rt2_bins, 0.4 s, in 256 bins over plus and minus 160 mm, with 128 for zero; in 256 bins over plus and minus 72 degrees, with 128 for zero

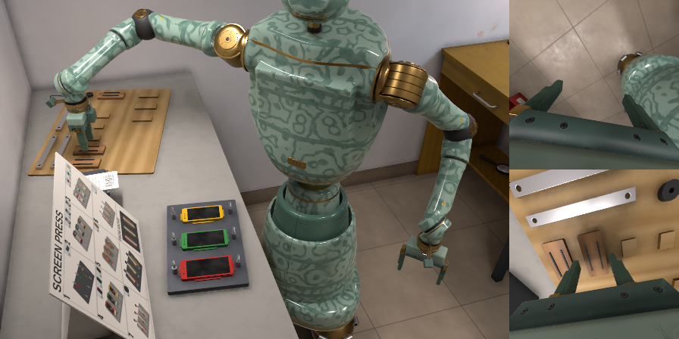R 359 -630 846, -1 1 -100, -86 -51 0, 52. L 83 406 528, 1 0 -100, 0 -100 0, 110. Base. Camera 1240 459 1744, -69 -38 -61, -48 87 0

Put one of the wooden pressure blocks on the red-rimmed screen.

0 128 127 124 128 127 128 134 128 128 128 128 128 128 0 128 128 128
